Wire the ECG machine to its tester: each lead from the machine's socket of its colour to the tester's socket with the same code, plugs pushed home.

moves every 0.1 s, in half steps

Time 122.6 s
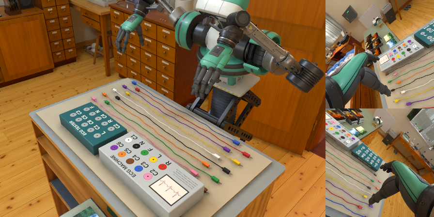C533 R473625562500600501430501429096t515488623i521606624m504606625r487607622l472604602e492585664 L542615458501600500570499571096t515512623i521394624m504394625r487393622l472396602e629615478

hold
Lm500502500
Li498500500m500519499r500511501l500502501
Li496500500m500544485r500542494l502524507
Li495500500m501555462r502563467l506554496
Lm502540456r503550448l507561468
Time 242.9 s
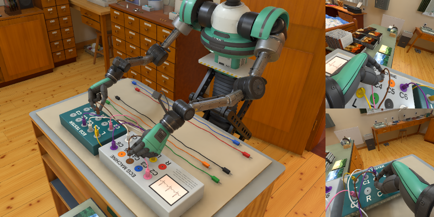C533 R440671508506572431401497488000t518536624i518558625m507545562r490543556l478542551e500657618 L481669438430570517523499597000t514464624i516443625m507455563r490457556l478458551e591641502

R497514501505500507500 L501512503504500495500
R500510500 L500512500
R499510502 L500510500
R500510500 L502510501
R502512501t502525489 L502510501
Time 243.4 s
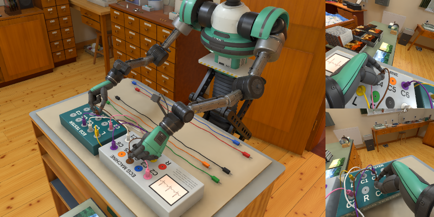C533 R439674508504574432401494487000t519537624i516559625m507545562r490543556l478542551e500658618 L481672439432571518523497597000t514464624i516443625m507455563r490457556l478458551e590641502

R502514501 L500512500
R502516501t500524489 L500514500
R501518498 L498516499
R501518498 L498516499
L497516501
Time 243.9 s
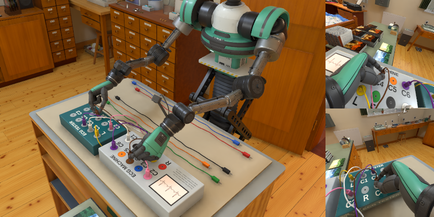C533 R439675508503573432401493488000t520538623i516559625m507545562r490543556l478542551e501658619 L482672439431570518523497597000t515464624i516443625m507455563r490457556l478458551e590641503

Rt498523489i505475488
hold
R502516496
R502510496 L497510501
R501504498t497523490 L498504499
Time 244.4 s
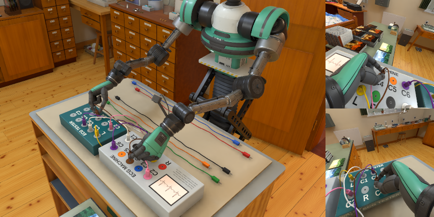C533 R439675508503573432401493488000t520537623i516559625m507545562r490543556l478542551e501658619 L482672439431570518523497597000t515464624i516443625m507455563r490457556l478458551e590641503

R501496498 L498496499
R500488500 L500488500
R499484502 L502484501
R499484502 L502484501
R502490501 L502490501
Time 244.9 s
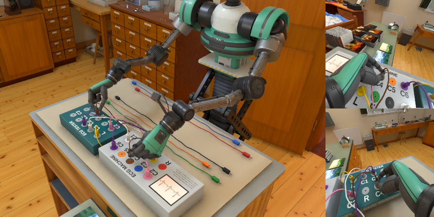C533 R439672508504574433401494488000t514537623i516559625m507545562r490543556l478542551e500657618 L482670439432571518523497597000t514464624i516442625m507455563r490457556l478458551e591641502

hold
R500498500 L501498498
hold
Rt505524489i505475488
hold
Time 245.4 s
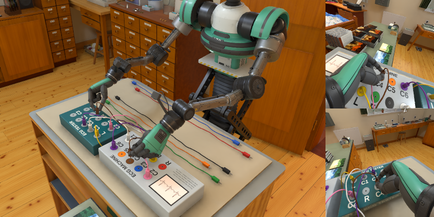C533 R439672508504574433401494487000t514537623i516559625m507545562r490543556l478542551e500657618 L482669439432571518523497597000t514464624i516442625m507455563r490457556l478458551e591641502

hold
R501500498498500490500 L499502502499500497500
R501502494497500483500 L497506501
R501506494498500486500 L497508501
R501510498 L499510502498500499500
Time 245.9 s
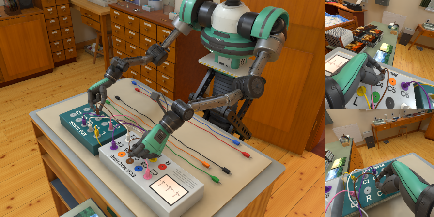C533 R440672507510572432401502488000t514537623i516559625m507545562r490543556l478542551e499657617 L481670439432571518522497597000t514464624i516442625m507455563r490457556l478458551e590640502

R502510501 L499510502
R502510501 L499510502
R500512500 L500510500
R499512502 L502514501
R499514502 L500516500
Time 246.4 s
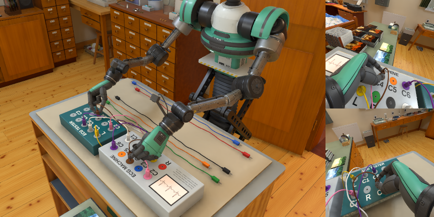C533 R440674508510572431401502488000t515537623i516558625m507545562r490543556l478542551e500657617 L481672439432571517523498597000t515464624i516442625m507455563r490457556l478458551e590641503

R500516500 L500518500
hold
hold
hold
R502520496t504528487i506472486
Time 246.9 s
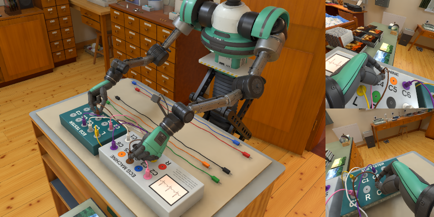C533 R440674508510572431401502488000t516537623i516558624m507545562r490543556l478542551e500657617 L482672439432571517522498597000t515464624i516442625m507455563r490457556l478458551e590641503

R502522496t504529486i506471485
R499522497
R497522496
hold
hold
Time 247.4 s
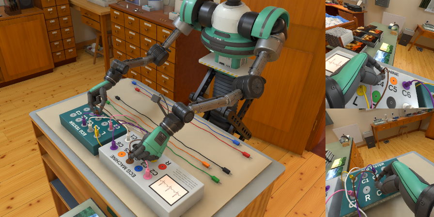C533 R439675508510571431401501488000t518537623i516558624m507545562r490543556l478542551e500657617 L482672439432571517522499597000t515464624i516442625m507455563r490457556l478458551e590641503

R504520497
hold
hold
hold
R501514498 L497510501
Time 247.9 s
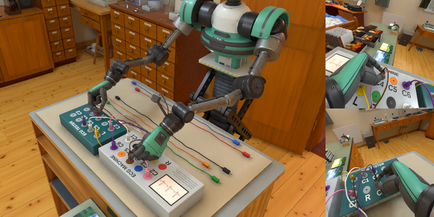C533 R439675508510571431401501488000t518537623i516558624m507545562r490543556l478542551e500657617 L482672439432571517522498597000t515464624i516442625m507455563r490457556l478458551e590641503

R501508498 L497504501
R501498498t501529487e494496504 L500496500
R501490498e492494503 L500490500
R502486501 L502484501
R502484501 L502482501
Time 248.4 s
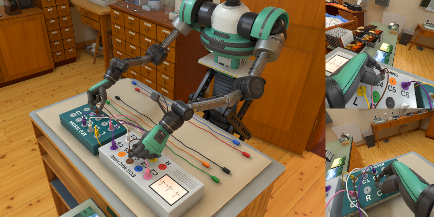C533 R439673508510572432401503488000t515537624i516558624m507545562r490543556l478542551e499656617 L482670439433572517522497597000t514464624i516442625m507455563r490457556l478458551e590641502

R502488501
R500494500 L500496500
hold
L500498500
hold
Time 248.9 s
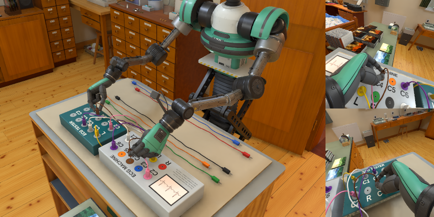C533 R439672507510572432401502488000t515537624i516558624m507545562r490543556l478542551e499656617 L482669439433572517522497597000t514464624i516442625m507455563r490457556l478458551e590641502

hold
hold
R502502501495500506500 L499504497501500503500
R504506502489500508500 L499508497502500505500
R504510502492500507500 L498510499
R502508501496500503500t505530485 L500510500
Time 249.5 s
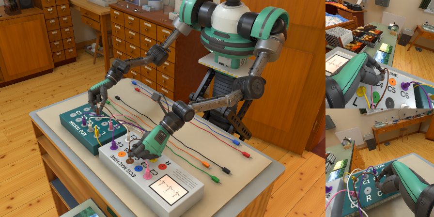C533 R440673508507569428401497488000t515537624i516558624m507545562r490543556l478542551e500658619 L481670438431570518523497597000t514464624i516442625m507455563r490457556l478458551e590641502

R502510501 L500508500
R500512500 L500510500
R500512500 L500512500
R502512501 L500512500
R502512501 L500512500
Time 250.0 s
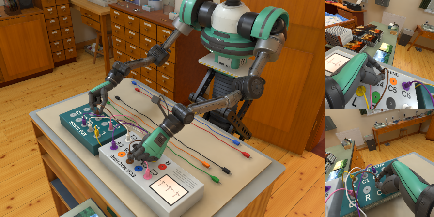C533 R440675508507569428401497488000t515537623i516558624m507545562r490543556l478542551e501659619 L481673438431570518523497597000t514464624i516442625m507455563r490457556l478458551e590641503

R501512498 L500512500
L500510500
R501510498
hold
hold
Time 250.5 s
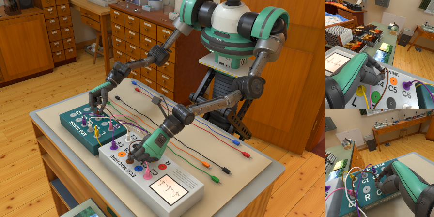C533 R440675508507568427401497488000t516537623i516558624m507545562r490543556l478542551e501659619 L481673438430570518523498597000t515464624i516442625m507455563r490457556l478458551e590641503

R501512498t504532484i506468483 L499512502t505466483i507533482
R502514496i507468482 L498516504t505465482i507535480
R502520496 L496522503
R500524496t505533483 L496526503t505465482i507535480
R503532495 L496532503
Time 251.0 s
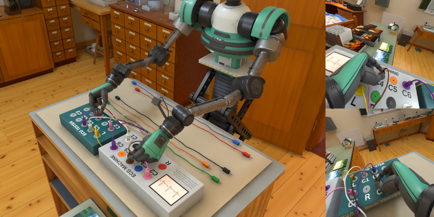C533 R440677508507568427401496488000t516537623i516558624m507545562r490543556l478542551e502659619 L481674439430569517523498597000t514463624i517442625m507455563r490457556l478458551e589642503

R503536493 L496538503
R500536496 L498536499
R496534498 L497530496
R495532496 L495530496
R495524491 L493528497
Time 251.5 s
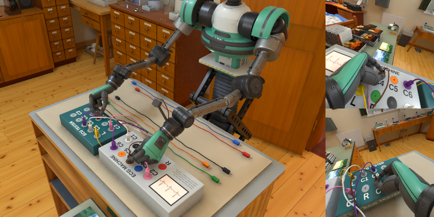C533 R440678508507568427401496488000t518537624i516558624m507545562r490543556l478542551e502659619 L481676439430569517523499597000t515464624i517443625m507455563r490457556l478458551e589641504

R498524490 L492528498
R499524488 L490528502
R500524491 L493528501
R500524496 L496528500
hold
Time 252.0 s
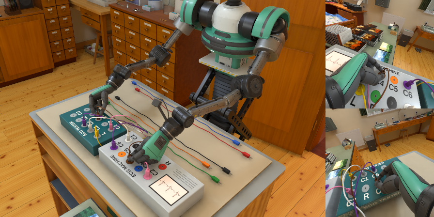C533 R440678507506568427401496488000t518537624i516558624m507545562r490543556l478542551e502659618 L481676439430569517523499597000t515464624i517443625m507455563r490457556l478458551e588641504

hold
R499512497 L497514501
R500500500 L499502502
R499494502 L502496501
R501492503 L504494502
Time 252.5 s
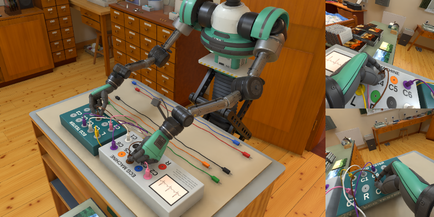C533 R440678507507569428401497487000t517537624i516558624m507545562r490543556l478542551e502660619 L481675439431570518522497597000t514464624i516443625m507455563r490457556l478458551e590642503

R500492504 L504494502
hold
hold
hold
R501498503t501518493i503483493 L502498501t506468484i506532482m500500501l500501501
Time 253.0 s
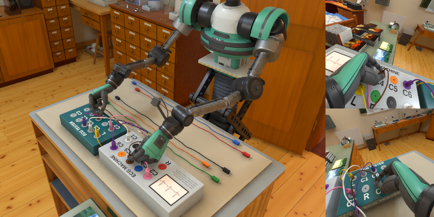C533 R440678507507569428401498488000t516537624i516558624m507545562r490543556l478542551e502659619 L481675439431570518522497597000t513464624i516443625m507455563r490457556l478458551e590642503

R501500503t501500500i500499500 L502502501t504483493i503517492m500502503r500502503l501502503
Rt500499500i500501500 Lt502503499i499497499m499500506r500502505l501502506
R501496503t500499500i500501500 L504496502t501510501i498490500m499501506r500502509l501502507
R502480505t500499499i500501499 L506478501t501511501i498490500e513498491
R501458512504498502500t500498500i500502500 L514458498498500499500i499492500m500500502
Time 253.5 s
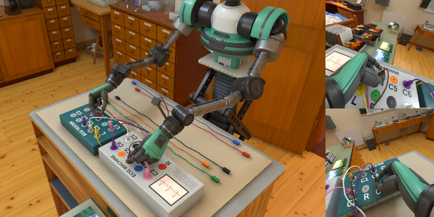C533 R440676508507569428401497488004t516534624i516561625m507545562r490543556l478542551e502659620 L482674439431570518522497597011t515471624i515434625m506457570r490460564l479461558e591642503

R501432534514494507500t500491500i500507500m500499504r500500503l500499503e470480525 L534432494493504488500t500503500i499498500m500500502l500500501
R504418555528490511500t499492501r500499504e457468535 L555418496484510472500m500500502
R511418561539488516500t499495500i499504500m500499508r500497505l501498506e454462531 L561416507478514463500t500499500i500501500m500500502
R518434560546486520500t499499500i499501501m500499507r500498505l500499504 L560432522475516459500m500500502
R514460567549484519500m500500503r500500504l500500503 L568462530474516457500m500500502
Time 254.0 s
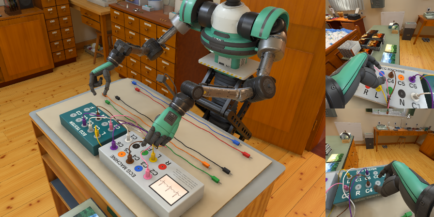C533 R441658521503586448403490478014t515526624i515568625m507543570r490540562l478540556e492652626 L495656440451586511531505595015t515474624i515432625m506457572r490460566l479461559e600638496

R504484580549484519500m500500502r500501503l500500502 L577488528475516455500m500500502
R497500585550484520500m500500502r500500502 L584504527475516455500
R496508587550484522500r500500502 L584510527475518455500
R496510587548484521500m499500502r500499501l500500501 L584512527473518454500
R496512587549486519500 L587514526474516452500e554488484
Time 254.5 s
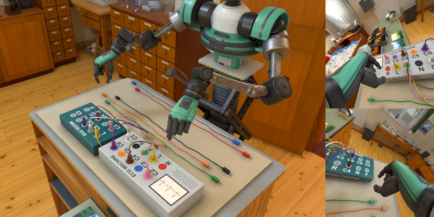C533 R440658545489599489410485459014t515526624i515567626m507543573r490541565l478540558e486644639 L518656446489599493547512587014t515474624i515432625m506457574r490460566l479461559e614638491

R494510586549486519500r500500501 L587514526476516453500e555486487
R495512584548486521500l501499501 L585516526475516455500e554486490
R495518584548486521500 L584524525475516455500
R495532580549486519500 L579536525473516454500
R494554559549486519500 L562556519473516454500
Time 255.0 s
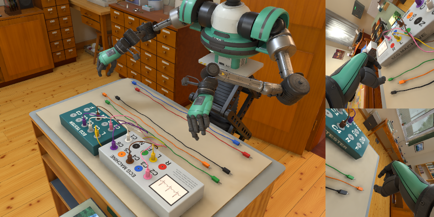C533 R438662569469591528419490442014t515526624i515567626m506543574r490540566l479539560e484637652 L542661452526591468563508577014t515474624i515432625m506457574r490460566l479461559e628635489

R493574537546486520500 L540578513475514455500
R493584514539488516500 L515588505481512462500
R494584499531490513500 L498586499483510470500
R496570494519494507500 L495570497491506482500
R497550496507498503500 L496550498496502494500
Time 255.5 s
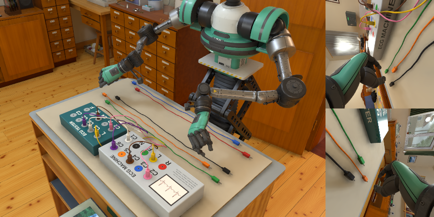C533 R436682574454573551426500433014t515526624i515567626m506543574r490540566l479539560e486641650 L547681453548573451572499569014t515474624i515432625m506457574r490460566l479461559e627640492

R498530499 L498530499
R501516498 L500516500
R500506500 L498506499
hold
hold
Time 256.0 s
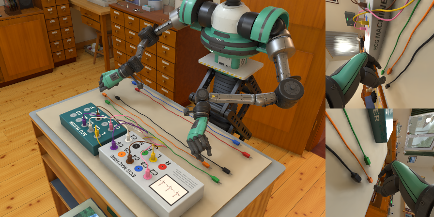C533 R436686574453572551426500433014t515526624i515567626m506543574r490540566l479539560e487643650 L547685452548572450572500569014t515474624i515432625m506457574r490460566l479461559e626642493

hold
R501508498e496496498 L500508500
R503516499 L500516500498500499500
R503524499 L499524502e497502501
R503528499500502500500 L499526502
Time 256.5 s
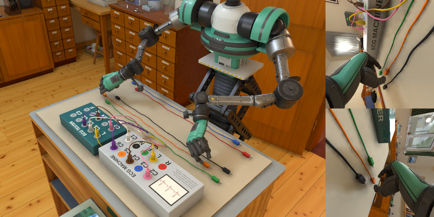C533 R436690573453572551426500433014t515526624i515567626m506543574r490540566l479539560e487643649 L547689452548572450572500569014t515474624i515432625m506457574r490460566l479461559e626642493

R503524499 L500524500
R503516499 L500518500
R500510500 L500510500
hold
R500502500
